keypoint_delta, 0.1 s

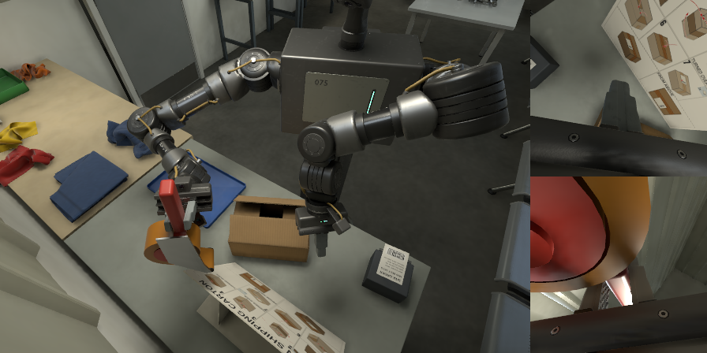R -175 431 247, 16 -47 -87, 99 9 13, 22. L 110 644 282, 5 91 -40, -99 0 -13, 0. Base. Camera 941, -3 78 63, 100 4 0

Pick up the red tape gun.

R502499499523500503480497498 L504499499 B500500500
